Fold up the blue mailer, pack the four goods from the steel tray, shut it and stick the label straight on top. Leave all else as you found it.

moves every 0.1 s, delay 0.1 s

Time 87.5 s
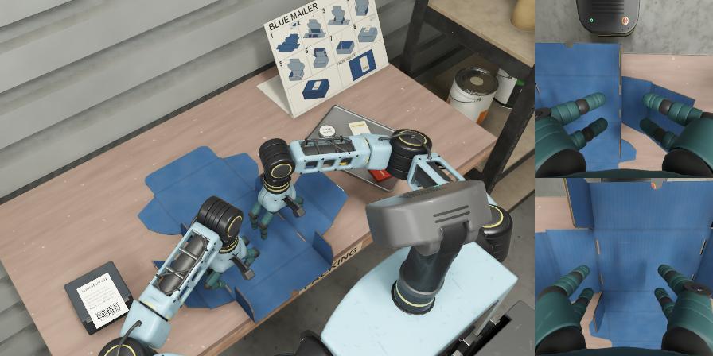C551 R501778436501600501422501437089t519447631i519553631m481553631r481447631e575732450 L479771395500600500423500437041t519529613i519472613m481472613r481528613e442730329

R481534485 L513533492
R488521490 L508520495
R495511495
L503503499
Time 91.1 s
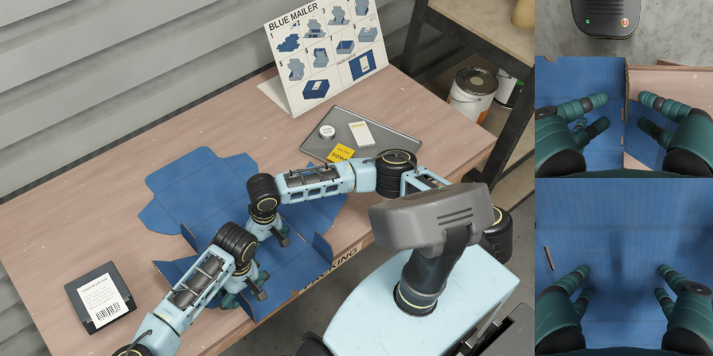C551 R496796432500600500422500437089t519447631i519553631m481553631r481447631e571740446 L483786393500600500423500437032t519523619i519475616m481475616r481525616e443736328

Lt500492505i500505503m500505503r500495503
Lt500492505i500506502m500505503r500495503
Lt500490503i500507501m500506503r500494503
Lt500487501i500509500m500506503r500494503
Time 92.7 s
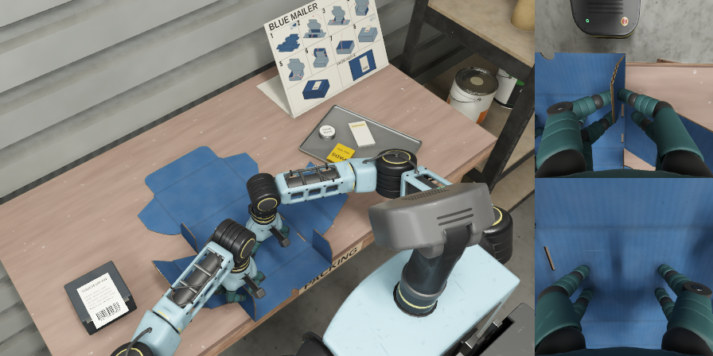C551 R496796432500600500422500437089t519447631i519553631m481553631r481447631e571740446 L482785395500600500422500437000t519498625i519484621m481485629r481519629e444736329

L486495518m500484503
L484497521m500484503
L483500523m500493501
L482503523t499484487i500516493m500503499
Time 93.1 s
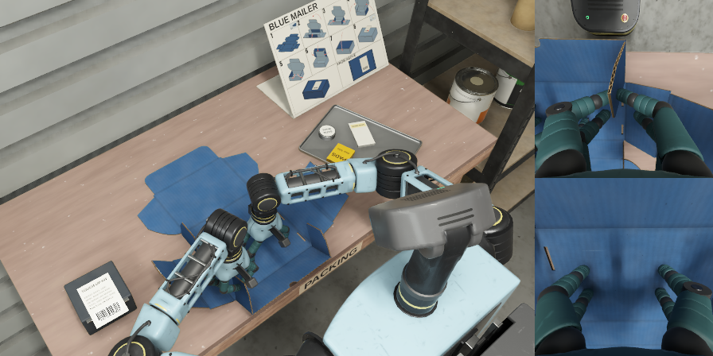C551 R496796432500600500422500437089t519447631i519553631m481553631r481447631e571740446 L477783400500600499422500437000t519496624i519482622m481471632r481522631e444735332

L482506522m500506499
L483509521
Rt499498499 L484512520
L486515519
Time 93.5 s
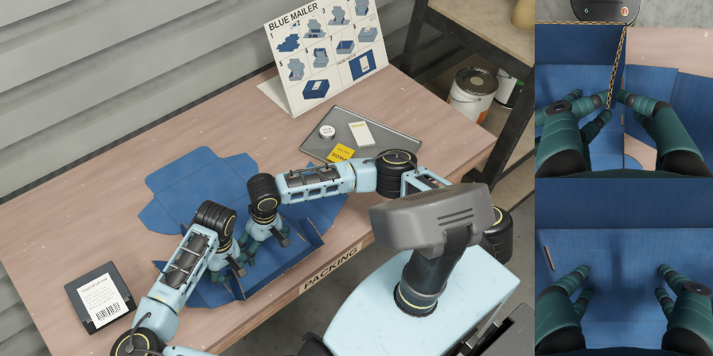C551 R496796432500600500422500437089t519447631i519553631m481553631r481447631e571740446 L472785407500600499422500437000t519495622i519481622m481475632r481523631e445735335

L488515516
Rt500499500i500504499 L491513512
Rm500501499 L494509508
hold
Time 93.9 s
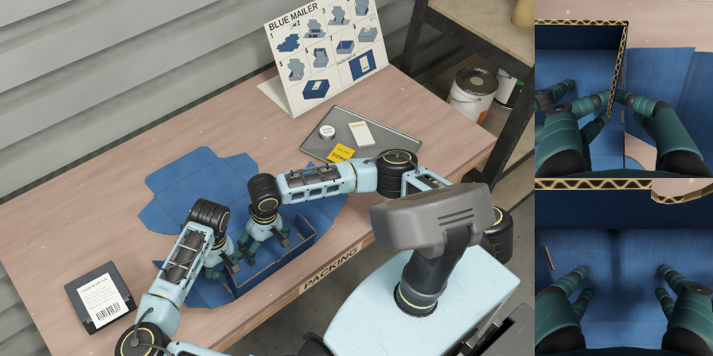C551 R496796432499600500422500437091t518446630i519553631m481554631r481447631e572740446 L468790411500600499422500437000t519494622i519481623m481476632r481523631e447737338

Rt501500501i500504500
Rt501501501m500501500 L498501503
hold
hold
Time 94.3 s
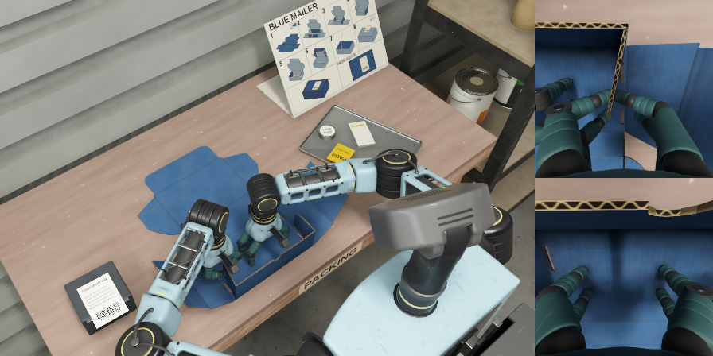C551 R496796432500600500422500437091t518446631i519553631m481554631r481447631e571740446 L468791411500600500422500437000t519494622i519481623m481476632r481523631e447737339

Rt501502500 Lt500499500i500504498r500501500
Rm500500501 Lt500522510i500492499
Lt500522509i500490500
Lt500525509i500486503r500501500
Rt501502501m500499500r500500501 Lt500519502i500501503
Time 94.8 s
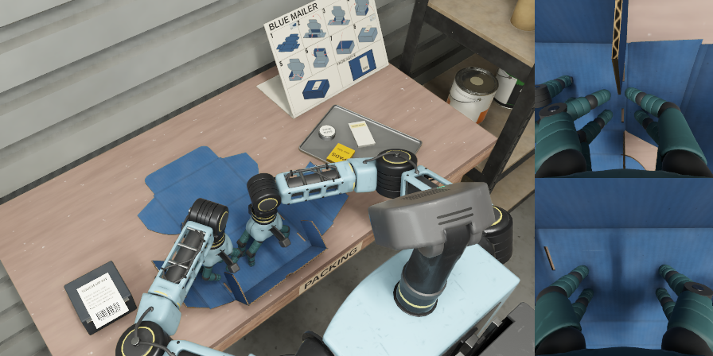C551 R496796432500600500422500437091t519446631i519554631m481555631r481447631e571740446 L468791412500600500422500437027t519515631i519472623m481476632r481523631e447737339

Li500506503
Rm500498500 Lt500504499i500506503
Li500506503
Rt500503501 Lt500498500
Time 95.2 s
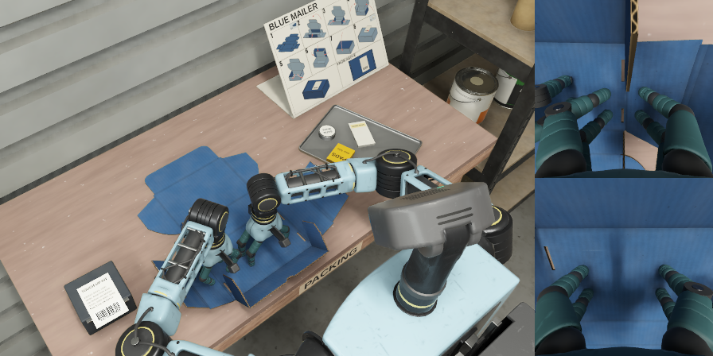C551 R496796432500600500422500437091t519446631i519553631m481554631r481447631e571740446 L468791412500600500422500437034t519526631i519476626m481476632r481524631e447737339

Li500502503
Lt500499500i500499503
Rm500498501 Li500497503
Ri500504501
Rm500497501
